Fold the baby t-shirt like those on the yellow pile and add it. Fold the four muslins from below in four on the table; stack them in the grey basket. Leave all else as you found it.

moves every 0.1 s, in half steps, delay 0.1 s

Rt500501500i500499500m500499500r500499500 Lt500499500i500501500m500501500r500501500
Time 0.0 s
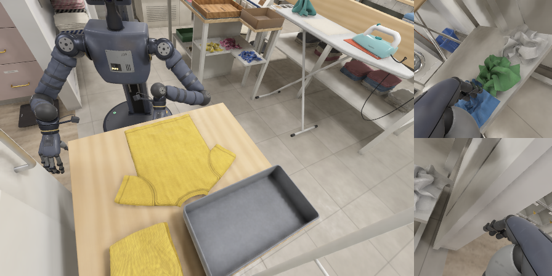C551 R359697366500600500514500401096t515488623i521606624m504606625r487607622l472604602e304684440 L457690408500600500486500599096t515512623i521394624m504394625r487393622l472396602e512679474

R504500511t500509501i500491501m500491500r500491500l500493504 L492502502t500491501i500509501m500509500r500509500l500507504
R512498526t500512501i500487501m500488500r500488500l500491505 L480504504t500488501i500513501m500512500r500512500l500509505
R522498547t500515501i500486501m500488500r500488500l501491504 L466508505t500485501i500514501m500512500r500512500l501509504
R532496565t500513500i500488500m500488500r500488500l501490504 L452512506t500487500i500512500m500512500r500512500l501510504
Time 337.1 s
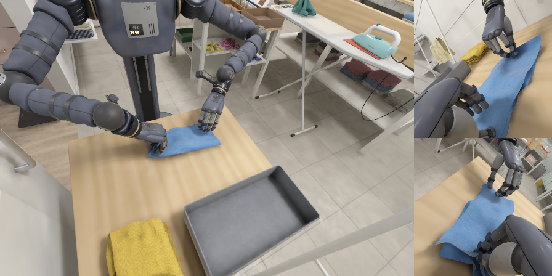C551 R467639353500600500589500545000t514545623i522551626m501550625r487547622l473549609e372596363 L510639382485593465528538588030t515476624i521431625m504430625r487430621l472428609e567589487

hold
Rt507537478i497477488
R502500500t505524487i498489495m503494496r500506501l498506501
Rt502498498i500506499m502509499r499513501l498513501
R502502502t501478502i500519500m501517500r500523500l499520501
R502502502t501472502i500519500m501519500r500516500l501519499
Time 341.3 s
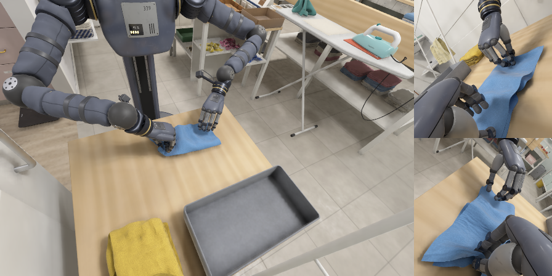C551 R474641356500600500589500545003t515534626i521552626m504552627r487547622l473549610e378598363 L510639382485592465528538588031t515476624i521431625m504430625r487430621l472428609e567589487

Rt503531488i499485494m501494495
Rt505543478i498477489m501490493
Rt506545475i496476488m501487493
hold
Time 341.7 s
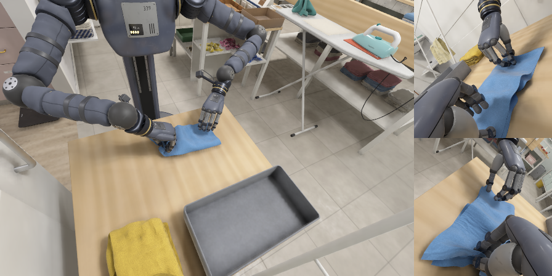C551 R474640356500600500589500545000t515537625i522551626m503552626r487548622l473549610e378598363 L510639382485593465528538588030t515475624i521431625m504430625r487430621l472428609e567589487

R498502498 Lt500505501
R500494498t506545474i497475487
R504482499498502502500i497474487
R509468502498500502500
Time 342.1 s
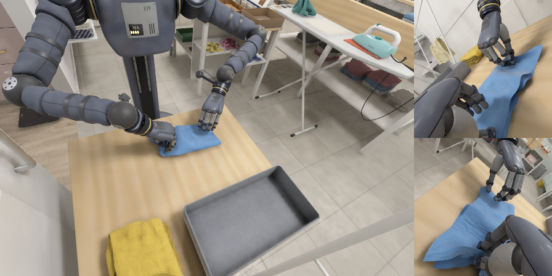C551 R474640356500600500589500545000t515538625i521552626m504552626r487548623l473549610e378597362 L510638382485593465528538588031t515476625i521431625m504430625r487430621l472428609e567589487

R514462507499500504500
R518462509499500504500
R522466510499500504500
R525470511497500505500 Lt500504500
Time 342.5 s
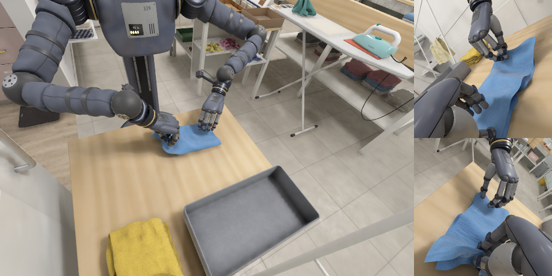C551 R477632358497600499589503545000t515538625i521552626m504552626r487548623l473549610e381594361 L510638382485593465528538588031t515476625i521431625m504430625r487430621l472428609e567589487

R527474513
R529478514499500504500
R532482516497500505500
R534484517497500505500
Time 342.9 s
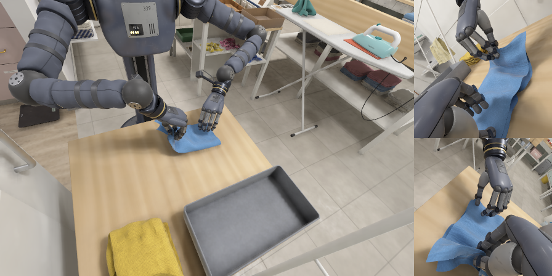C551 R483626361494600497589507545000t515538625i521553626m504552626r487548623l473549610e388591359 L510639382485593465528538588031t515476624i521431625m504430625r487430621l472428609e567589487

R529490514497500505500
R520494510499500504500e524484497
R511498506
R504498501
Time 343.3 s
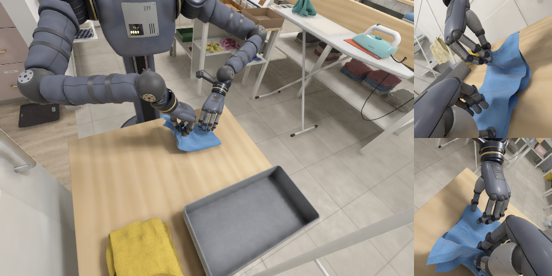C551 R488624363491599495589511545000t515539625i521553626m504552626r487548623l473549610e395588359 L510639382485593465528538588031t515476624i521431625m504430625r487430621l472428609e567589487

hold
Lt500503501
hold
R502500502
R509498504
R518494509498500502500
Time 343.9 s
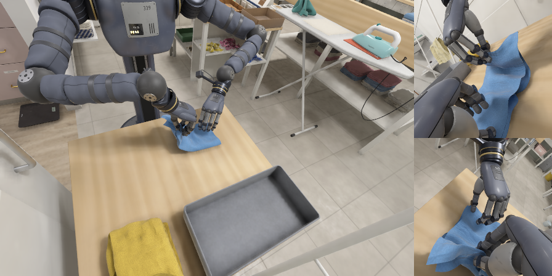C551 R489624364491599496589510544000t515539625i521553626m504552626r487548623l473549610e396588359 L510639382485593465528538588030t515476624i521431625m504430625r487430621l472428609e567589487

R522492510
R522494510498500502500 L502504502
R518498509498500502500 L507496507
R516500507497500505500 L513486516t499504501
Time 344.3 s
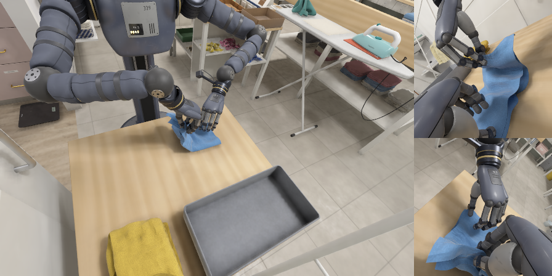C551 R493623366489599495589512544000t515539625i521553626m504552626r487548623l473549610e400587359 L510639382485593465528538588030t515475624i521431625m504430625r487430621l472428609e567589487

R518502509496500509500 L523476524t499503500
R523504514494500511500 L531470532498500502500t500498500
R528510515493500514500 L536472537499500504500t500497499
R529512514491500516500 L539476539499500504500
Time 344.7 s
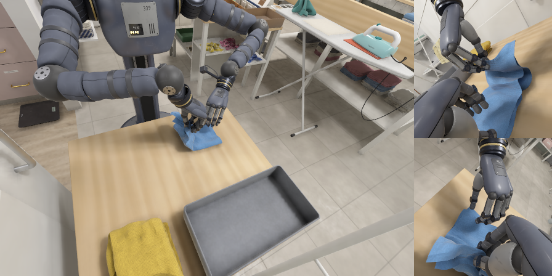C551 R496623367483598492588519544000t515539625i521553626m504552626r487548623l473549610e407585360 L515634387484592465528538588033t515479625i521431625m504430625r487430621l472428609e568583493

R528516515491500518500 L539480539497500505500
R525518513491500518500 L536480537497500505500
R523518512490500518500 L534482534497500505500
R520520510488500521500 L533484532
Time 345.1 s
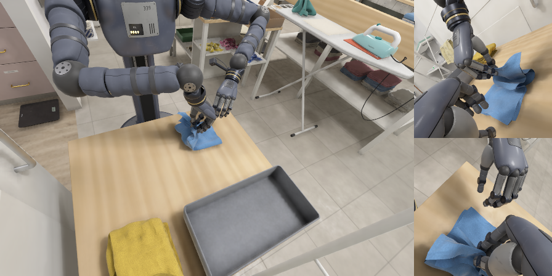C551 R502627370471595486585532542000t515539625i521553626m504552626r487548623l473549610e419582363 L523629395481591463526541587031t515476624i521431625m504430625r487430621l472428609e569574504

R518524510488500521500 L531486532498500500500
R518524510490500520500e550478524 L527488531496500501500
R514520507493500516500e539474519 L521492522
R509512504494500509500e527480513 L513494514
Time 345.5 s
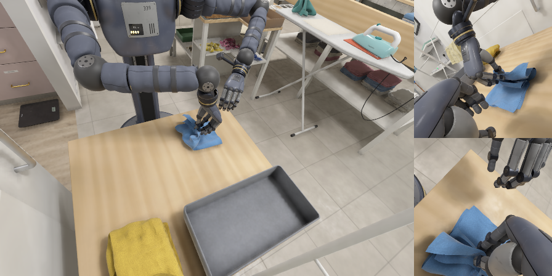C551 R505631372458588479579547540000t515539625i521553626m504553626r487548623l473549610e430579368 L529626401481590461526543587031t515476624i521431625m504430625r487430621l472428609e567568514

R502506502497500505500 L505498505
hold
L500500500
hold
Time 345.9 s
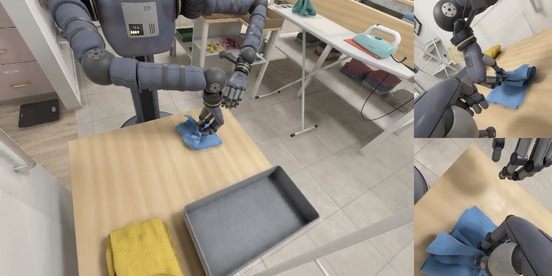C551 R507633373452585476576553538000t515539625i521553626m504553626r487548623l473549610e434576370 L532626404480590461526543586031t515476624i521431625m504430625r487430621l472428609e566567516

R500500500
Lt500505500i500495500m500495500r500495500l500495500
R495494497503500495500 L501500496502506498500
R493486495504500491500 L504500491507512494500
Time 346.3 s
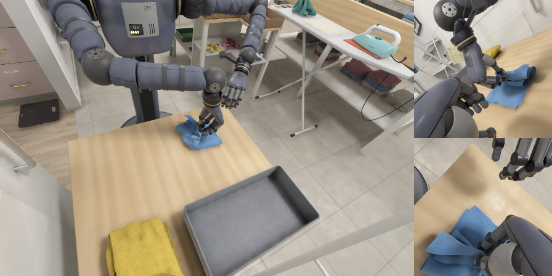C551 R507633373453585477576553538000t515539625i521553626m504553626r487548623l473549610e434576370 L532626404480590461526543586036t515478624i521428625m504428625r487428621l472426609e566567516

R488478492505500487500 L507502484511520492500
R484474493509500484500 L508502480513526491500
R482474491510500482500 L508502480514526491500
R480474492510500482500 L508502480516526489500
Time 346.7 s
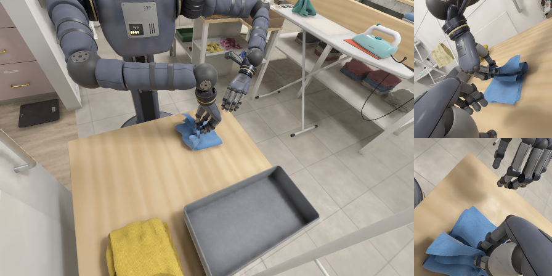C551 R504628371462591481581542540000t515539625i521553626m504553626r487548623l473549610e427576366 L533626401480594471542534584040t515481624i521426625m504425626r487425621l472424609e568568510

R480478490509500482500 L508504480514526487500
R480482490509500482500 L508504480514526489500
R478486490509500484500 L506506480514526487500e508500441
R477486488509500484500 L500508480511528485500
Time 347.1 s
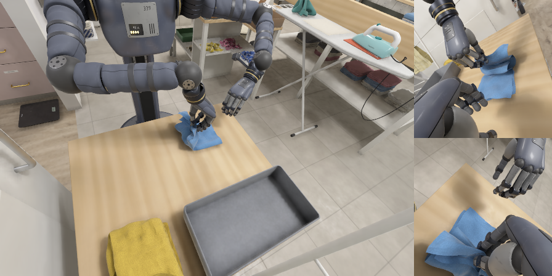C551 R501624370473595486585530543000t515539625i521553626m504553626r487548623l473549610e416578361 L535627398483597484558523578040t515481624i521426625m504425626r487425621l472424609e570571500

R477488486509500484500 L495508476509528486500
R475488487509500484500 L489510476509526486500
R473490489507500484500 L484510473509526484500
R473492487507500486500 L480512471509526484500
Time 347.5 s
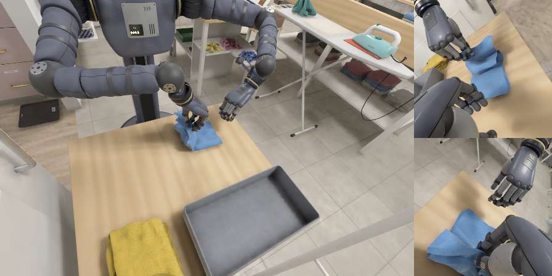C551 R496621367487599493588515544000t515539625i521553626m504553626r487548623l473549610e406582358 L534629393493600495576509564040t515481624i521426625m504425626r487425621l472424609e571571487

R471494486507500486500 L477514468509528484500
R471496486507500486500 L476514470507526486500
R477498488506500489500m501486492 L479510476506520489500
R484498493505500493500 L485506485505512493500
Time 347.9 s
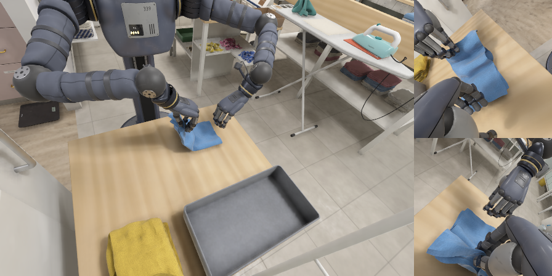C551 R491620365496600498589504545000t515539625i521553626m504553626r487548623l473549610e395585358 L530632387502600501587497550040t515481624i521426625m504425626r487425621l472424609e569572472

R493498497503500495500 L494504493503506495500
hold
hold
hold
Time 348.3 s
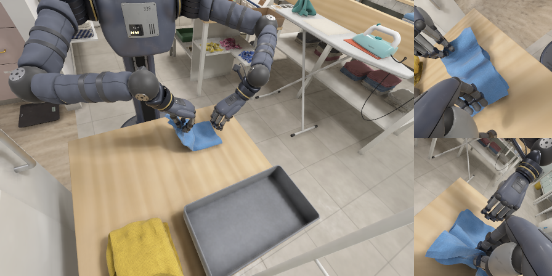C551 R489620364500600500589500545000t515539625i521553626m501552626r487547622l473549610e392587358 L529633385507600504589493545040t515481624i521426625m504425626r487425621l472424609e568572467

hold
L491500498
L484502493
L475504489
L472508485
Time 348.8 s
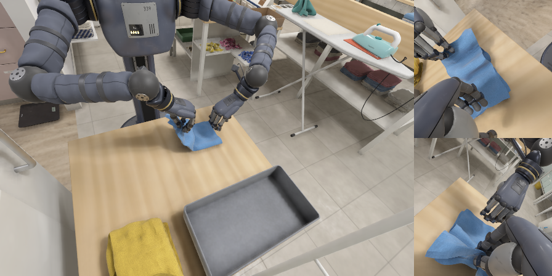C551 R489620364500600500589500545000t515539625i521553626m501552626r487547622l473549610e392587358 L527633384506600504589493545040t515481624i521426625m504425626r487425621l472424609e568573466

L473512487
L475514489
L480520492
L484526493e493508485
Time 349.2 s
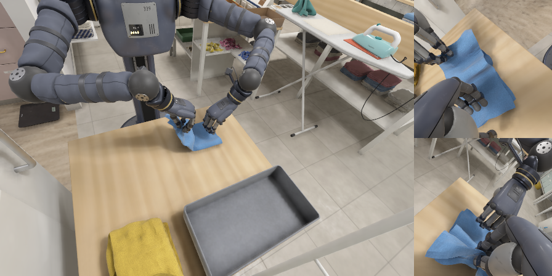C551 R489620364500600500589500545000t515539625i521553626m501552626r487547622l473549610e392587358 L521636381506600504589493545040t515481624i521426625m504425626r487425621l472424609e566574461

L491524496e496504493
R500502502 L500516498
R505506503 L507508505
R509508506 L516502509
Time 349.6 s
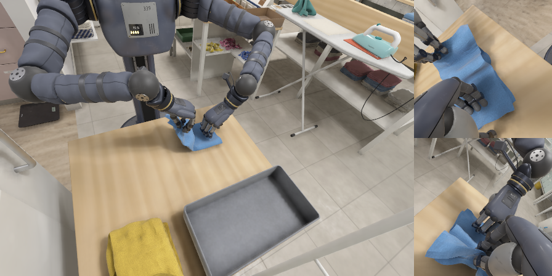C551 R489620364500600500589500545000t515539625i521553626m501552626r487547622l473549610e392587358 L520640380506600503589493545040t515481624i521426625m504426625r487425621l472424609e565575459

R516514509 L528502515
R520518510e516498501 L536502517m501500500
R523520512e519502502 L539502519
R525518511 L537502519
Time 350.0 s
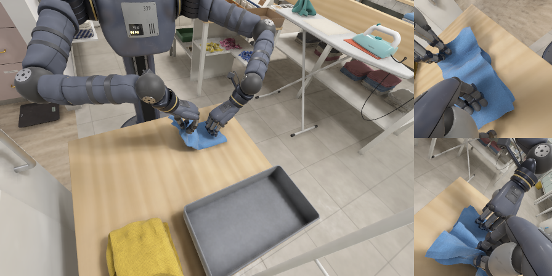C551 R493623366500600500589500545000t515539625i521553626m501552626r487547622l473549610e394587358 L526640383506600503589493545041t515481624i521426625m504425625r487425621l472424609e567575463

R523520512 L537502519
R522520510 L539502519
R523520512 L539502519500500500500
R523520512 L539502519
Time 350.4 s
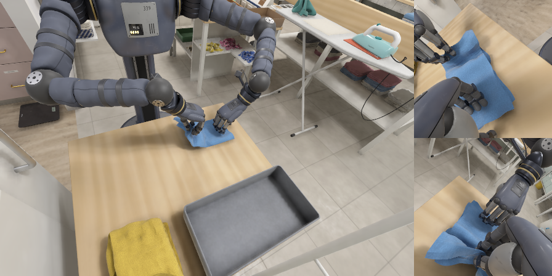C551 R498628368500600500589500545000t515539625i521553626m501552626r487547622l473549610e399589359 L533640387506600503589493545041t515481624i521425625m505425625r487425621l472424609e568575469

R523520512 L539502519i501501501m499500500
R522520510 L539502519
R523520512 L539502519e504494520
R523520512 L539504519e504492518
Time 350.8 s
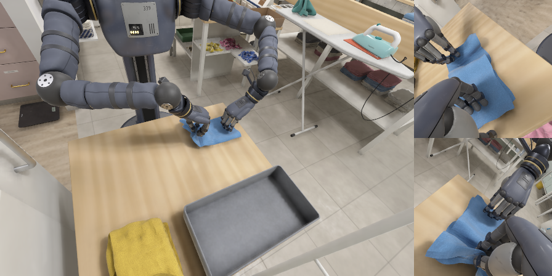C551 R503632371500600500589500545000t515539625i521553626m501552626r487547622l473549610e404591361 L541640391506600503589494545041t515481624i522425626m504425625r487425621l472424609e569575474

R523520512 L541504518e503494516
R523520512 L539504521i499502499
R525520511 L541504520
R523520512 L539504519
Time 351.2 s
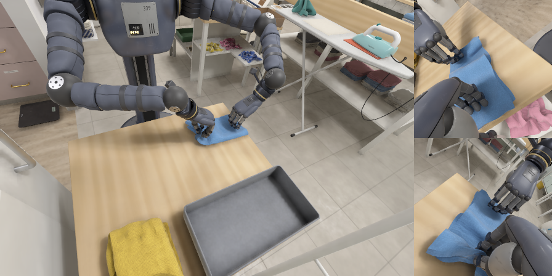C551 R508636373500600500589500545000t515539625i521553626m501552626r487547622l473549610e408593363 L549640395506600503589494545041t515481624i521426626m504425625r487425621l472424609e570574478

R518516509 L529502514
R511512504 L520502510m501500500
R504506501 L511502504
hold
